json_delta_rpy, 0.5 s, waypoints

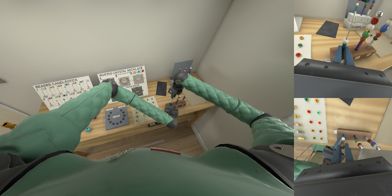R 586 -239 188, 0 0 -100, 52 -85 0, 12. L 576 -239 70, 92 -20 -33, -21 -98 0, 10. Base. Camera 134 -8 846, 56 -2 -83, -4 -100 0

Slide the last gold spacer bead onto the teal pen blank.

{"right": {"position": {"x": -3.2, "y": -2.3, "z": -7.1}, "grip": 0.08}, "left": {"position": {"x": 0.0, "y": 0.4, "z": -1.3}, "rotation": {"roll": 0.1, "pitch": 0.3, "yaw": 0.0}, "grip": 0.00}}
